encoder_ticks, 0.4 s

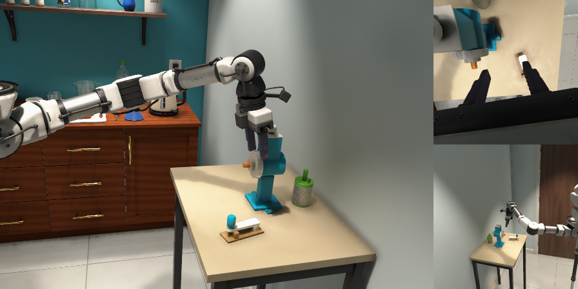R joints -17 97 72 77 -83 -100 128, 834 -216 1048, 21 -6 -98, -11 -99 3, 56. Torso joints 611. Base. Camera 278 -955 1417, 47 80 -37, 87 -48 7
1850,3150,2864,2918,1098,906,3503,56,611,0,0,2048

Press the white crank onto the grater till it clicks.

1915,3078,2930,2887,1084,913,3404,56,611,0,0,2048
